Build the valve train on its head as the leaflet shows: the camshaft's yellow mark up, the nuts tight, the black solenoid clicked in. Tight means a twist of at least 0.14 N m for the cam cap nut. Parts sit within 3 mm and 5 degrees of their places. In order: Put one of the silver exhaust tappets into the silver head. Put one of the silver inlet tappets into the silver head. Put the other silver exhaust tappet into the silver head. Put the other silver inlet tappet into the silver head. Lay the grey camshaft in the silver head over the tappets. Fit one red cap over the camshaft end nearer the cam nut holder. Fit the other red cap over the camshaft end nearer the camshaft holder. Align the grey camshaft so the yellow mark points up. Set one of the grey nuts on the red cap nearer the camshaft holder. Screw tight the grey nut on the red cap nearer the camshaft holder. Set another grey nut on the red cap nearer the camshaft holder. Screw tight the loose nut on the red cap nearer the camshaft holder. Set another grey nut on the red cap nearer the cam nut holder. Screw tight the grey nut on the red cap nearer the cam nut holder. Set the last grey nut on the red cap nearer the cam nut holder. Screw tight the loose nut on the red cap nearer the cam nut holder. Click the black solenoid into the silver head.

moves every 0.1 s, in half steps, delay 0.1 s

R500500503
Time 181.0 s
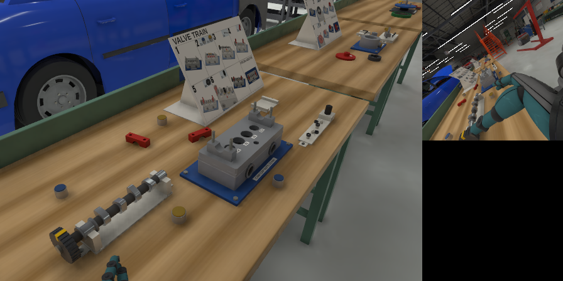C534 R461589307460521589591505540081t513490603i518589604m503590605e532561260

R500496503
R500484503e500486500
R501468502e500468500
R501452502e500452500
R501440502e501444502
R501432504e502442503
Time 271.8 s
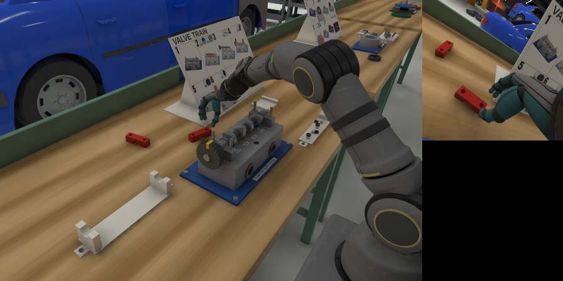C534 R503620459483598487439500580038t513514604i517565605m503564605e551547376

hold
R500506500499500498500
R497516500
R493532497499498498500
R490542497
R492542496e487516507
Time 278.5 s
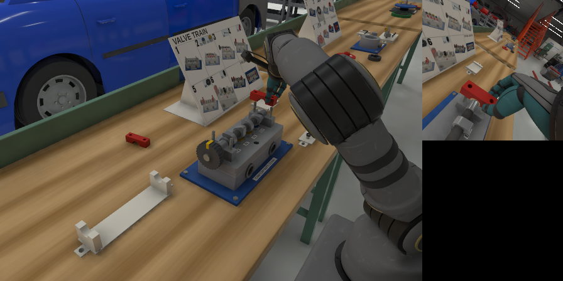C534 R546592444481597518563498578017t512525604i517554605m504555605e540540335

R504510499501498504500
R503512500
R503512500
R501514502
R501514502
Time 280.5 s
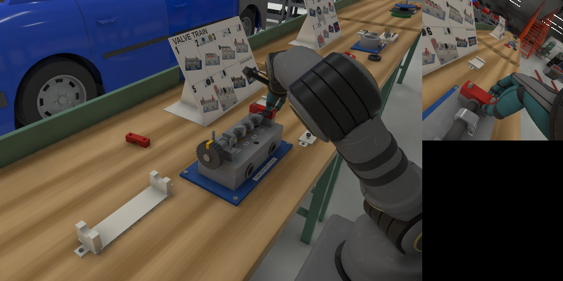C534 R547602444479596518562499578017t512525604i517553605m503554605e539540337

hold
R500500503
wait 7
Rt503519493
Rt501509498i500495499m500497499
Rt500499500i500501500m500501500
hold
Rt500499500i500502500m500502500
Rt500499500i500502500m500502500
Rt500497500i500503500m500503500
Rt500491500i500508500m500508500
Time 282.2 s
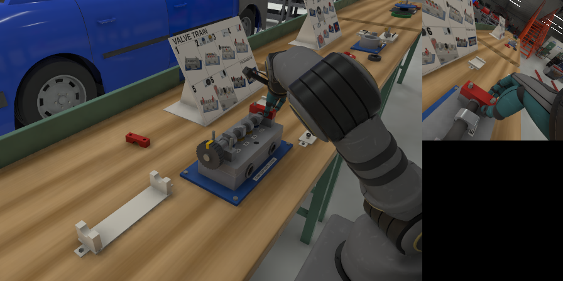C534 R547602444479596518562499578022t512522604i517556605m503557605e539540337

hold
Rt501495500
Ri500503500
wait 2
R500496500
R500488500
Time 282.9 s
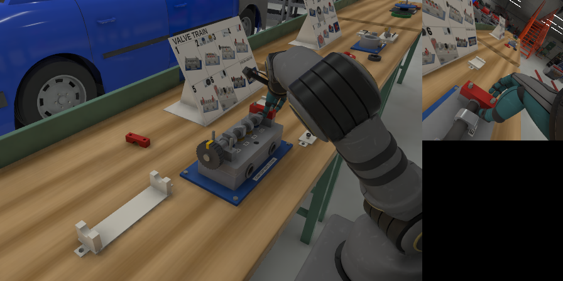C534 R547602444479596518562499578038t513514604i517565605m503564605e539540337

R497470500500498500500
R493450500501498502500
R477432499502498503500
R460420499505496507500
R433424499504494509500
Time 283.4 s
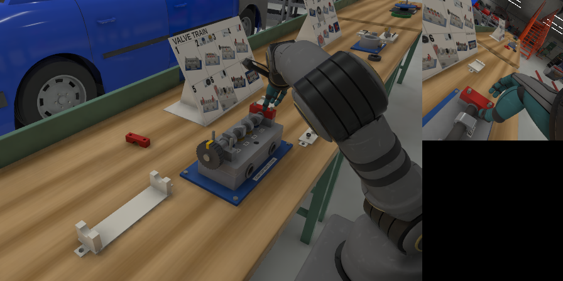C534 R545596444478596518561499579038t513514604i517565605m503564605e541539335

R406438499505494511500
R390456498507494513500
R389474496507494513500
R403486495505494511500
R422496497506494508500
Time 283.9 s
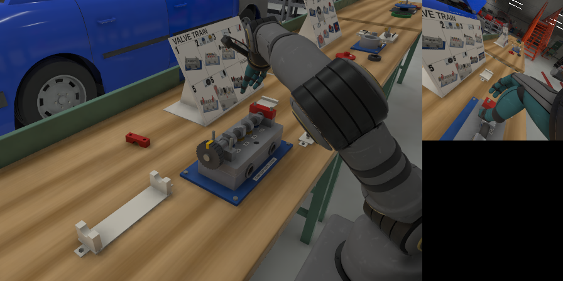C534 R527584443471593521559500581038t513514604i517565605m503564605e539541333

R433500499505496507500
R436502499505496507500
R423510499504496509500
R404518497505494511500
R389532496507494513500
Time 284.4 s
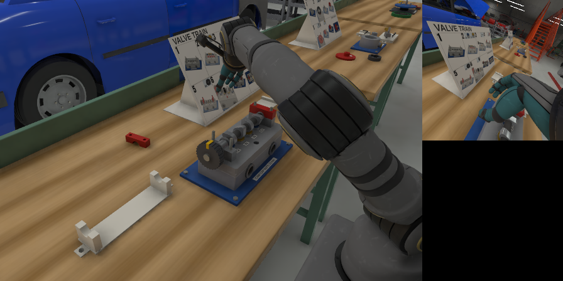C534 R512583442465591523556500583038t513514604i517565605m503564605e536544333

R382548496507492513500
R382564496508492514500
R384576497508492514500
R392586496508492514500
R397594497509492513500
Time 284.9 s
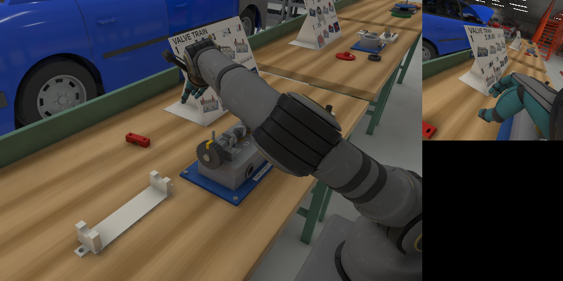C534 R488593441457586526552501586038t513514604i517565605m503564605e529553334

R403598498509492513500
R407598498509492516500
R418592499508492514500
R435584502507494513500
R454568504
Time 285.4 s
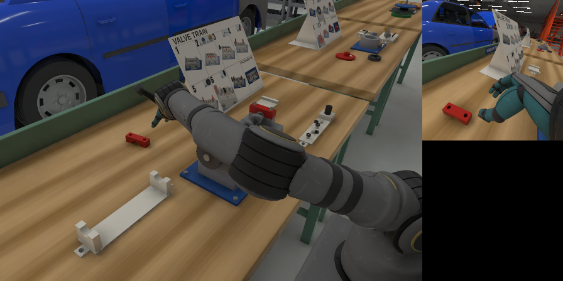C534 R468612441447580528547500588038t513514604i517565605m503564605e522566336

R472550505503498505500
R486530505502498503500
R495516503
hold
hold
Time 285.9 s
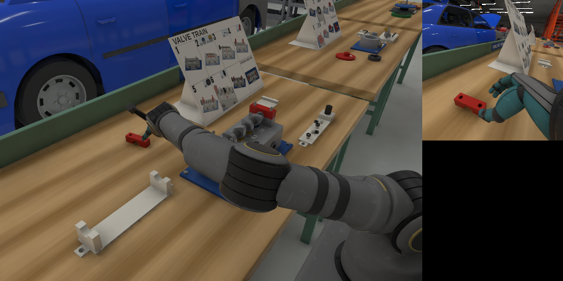C534 R461622441444578529545500589038t513514604i517565605m503564605e519573339

hold
hold
R497504502
R491512504
R483524510
R475534513500498500500
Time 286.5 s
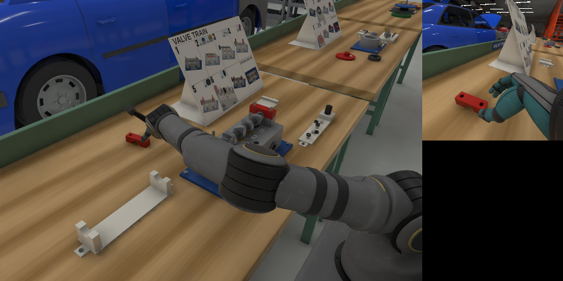C534 R460624442444578529545500589038t513514604i517565605m503564605e519574339

R475534513
R481528511
R489516505
hold
R498502501498500501500
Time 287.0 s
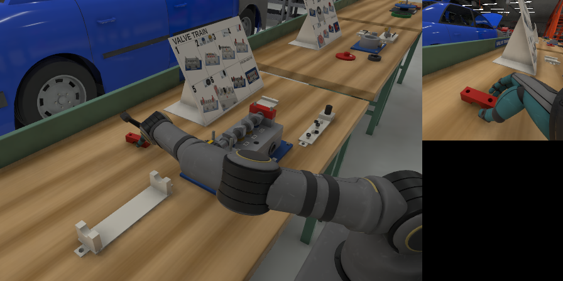C534 R456629443444578528545500589038t513514604i517565605m503564605e518580343

hold
Rm500500501
hold
Rt500506500i501495500m500496501
Rt500512500i501489500m500490500
Rt500512500i500488500m500488500
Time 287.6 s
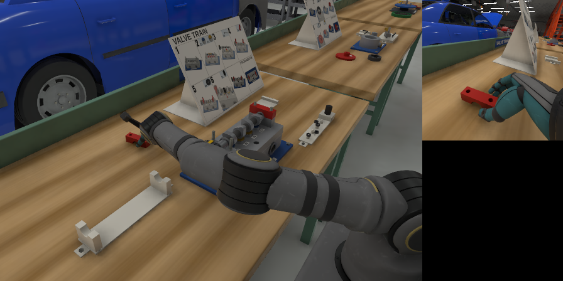C534 R456629443444578528545500589033t513517604i518562605m504563606e518580344

Rt500501500i500498500m500498500
Rt500507498i499495499m500497499
Rt501515495i499491497m500496498
R501500502t501518494i499489496m500494498
Rt502518494i500488496m500494498
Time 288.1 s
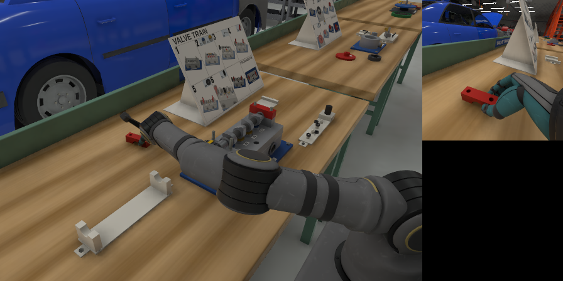C534 R456629443444578528545500589018t513525604i517555605m504556605e518580344

R501494502t502515495i500490497
R501486502t501511497i500492498m500496499
R501470502
R501450502e502484496
R501428502
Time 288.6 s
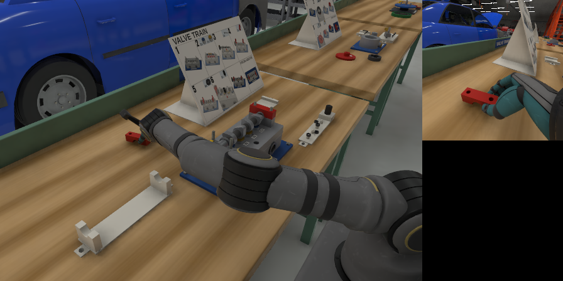C534 R456627444443578528545500589018t513525604i517555605m504556605e518579344

R500408500t502513496i500491497
R500398500t502515495i500490497m500495498
R503404500t502517494i500489496m500494498
R503420500t502518494i499488496
R501442502t502519494i499487496m500492498
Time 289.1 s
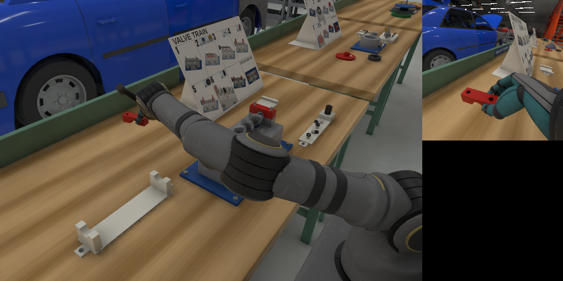C534 R456609444443578528545500589017t513525604i518554605m504555605e520572343

R501462502
hold
hold
hold
hold
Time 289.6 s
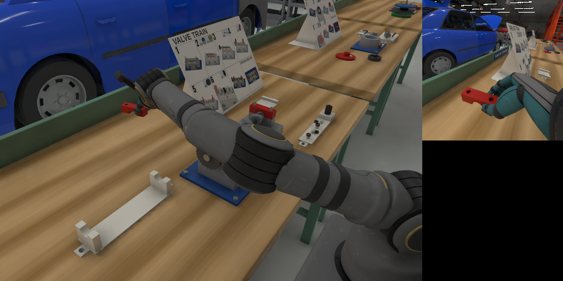C534 R456603444444578528545500589017t513525604i517554605m504555605e521569344

B499500500
B492496500
B478490500
B464484500
B455480500
B453479501
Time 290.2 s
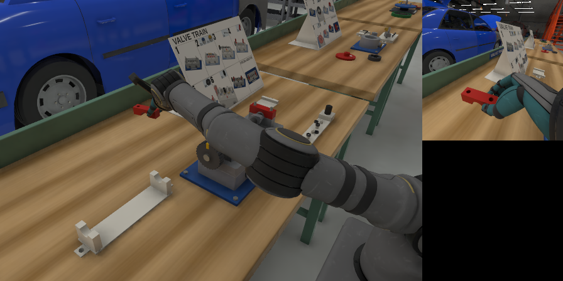C534 R468603441444578528545500589017t513525604i517554605m504555605e530569342

B457480501
B466485500
B480491500
hold
hold
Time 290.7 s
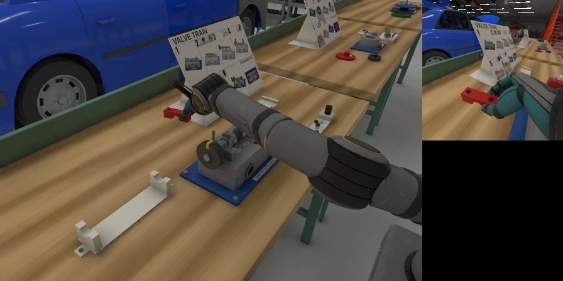C534 R487603436443577528544500590017t513525604i517554605m504555605e551569337

hold
hold
hold
hold
R505494497
R512486489500502500500
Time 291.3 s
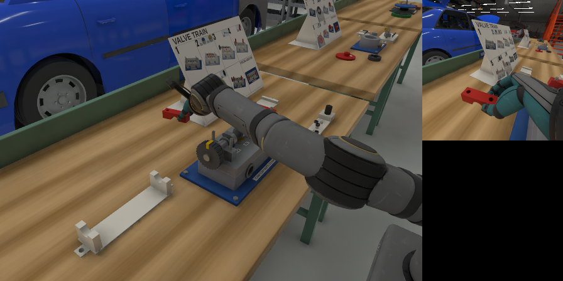C534 R486603436443578528544500590017t513525604i517554605m504555605e551569337

R523470476501506502500
R533456464501508502500
R549442448501512502500
R560434433501514502500
R569438424501514502500
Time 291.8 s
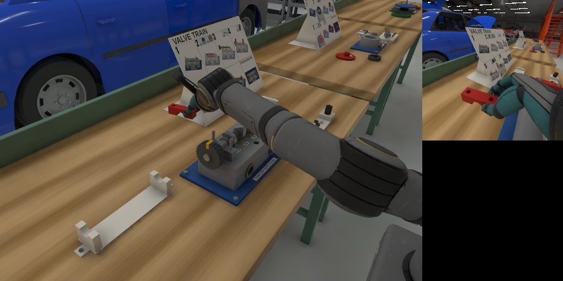C534 R492596430444577531549500587017t513525604i517554605m504555605e552565329

R570446423501514502500
R564464432501512502500
R554478444501510502500
R542490455501508502500
R538496460500508500500
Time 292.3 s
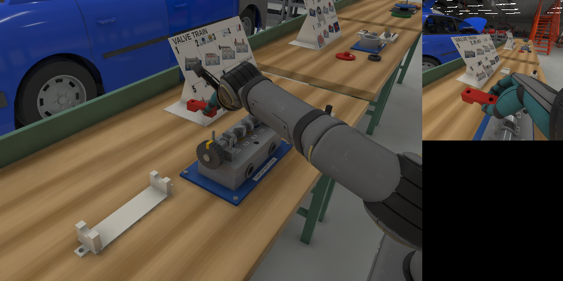C534 R504587416445575536555500583017t513525604i517554605m504555605e559558311

R540498456500508500500
R546498450501510502500e524512441
R544498451e525512443
R539502458501508502500
R529514469500506500500
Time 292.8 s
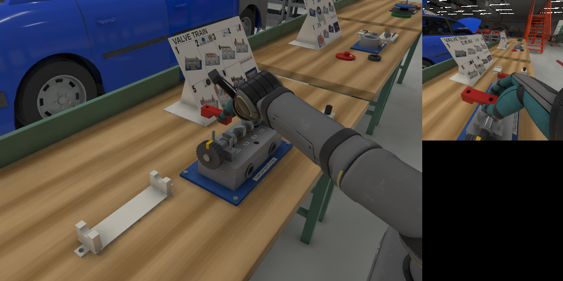C534 R513587407447575540560500580017t513525604i517554605m504555605e564559300

R522528479500508500500
R513534488
R507530495
R503520498500502500500
R501510502
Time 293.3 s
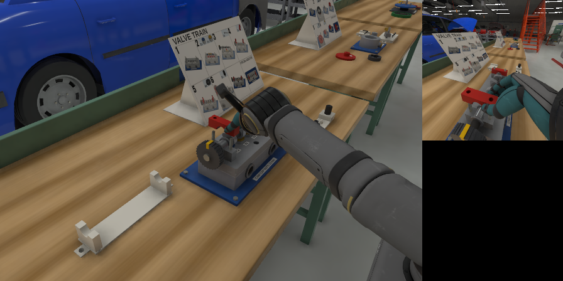C534 R516592403448574542563500578017t513525604i517554605m504555605e566562294

R501504502
hold
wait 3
R501502502
R498506501500498500500
R498510501500496500500
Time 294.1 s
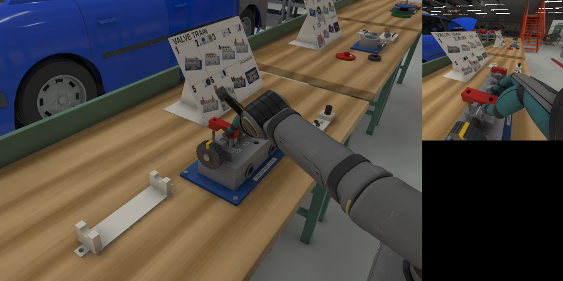C534 R516593403448574542563500577017t513525604i517554605m504555605e566563294

R498512501
R500512500500496500500
R500514500
R500514500
R501514502
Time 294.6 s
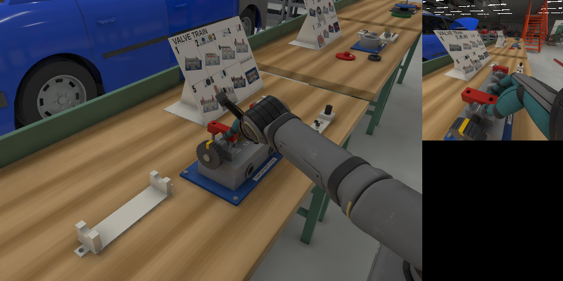C534 R516595402447574541561500579017t513525604i517554605m504555605e566563294

R500514503
R501514502
R501514502
R501514502
R501516502
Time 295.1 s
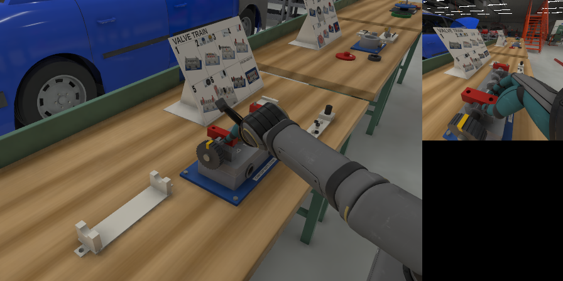C534 R516598402447574541561500579017t513525604i517554605m504555605e566564293

R501516502
R501514502
R500514503
R500514503
R501514502
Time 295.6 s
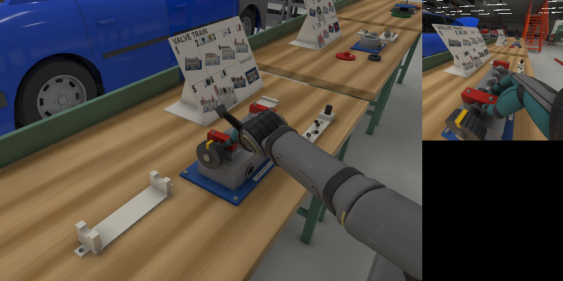C534 R516601402447574541561500579017t513525604i517554605m504555605e565565293

R501510502
hold
R501504502500500500500
hold
hold
R500500503
Rt501519493m500492496
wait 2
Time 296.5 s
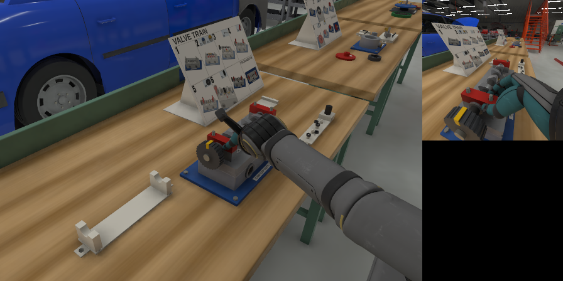C534 R516603402447574542561499579017t513525604i517554605m503554605e565565293

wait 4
Rt501518494i500488496m500493497
Rt500509498i500494499m500497499
Rt500499500i499500500m501500500
Ri500501500m500501500
Rt500499500i500502500m500502500
Rt500498500i500502500m500502500
Rt500497500i500503500m500503500
Rt500491500i500508500m500508500
Rm500507500
Rt500494500
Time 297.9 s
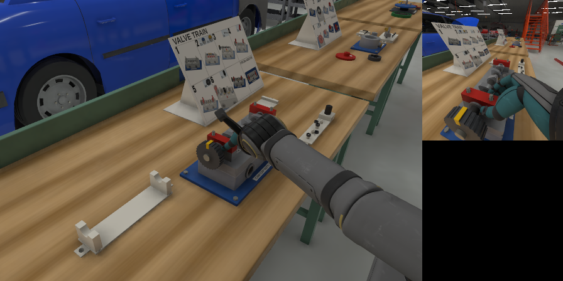C534 R516603402447574541561499579031t513518605i517561606m503561605e565565293

Rt500498500
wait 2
R501494502
R501488502
R501474502
R502460503
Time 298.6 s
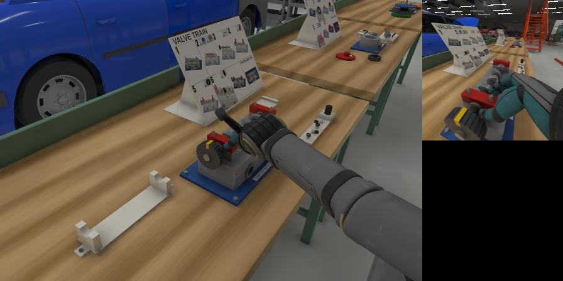C534 R516602402447574541561499579038t513514604i518564606m503564605e565565293

R502458506499494498500
R504464509500486497500
R504472512500476493500
R506474515500466490500
R506474518499458488500
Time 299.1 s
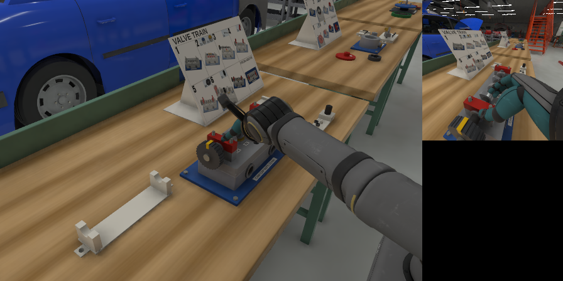C534 R516595403446575538556499583038t513514604i518564606m504564605e567559295

R507474520499454488500
R507476520499452488500
R505478521501452487500
R506482523500452486500
R507482527500452486500
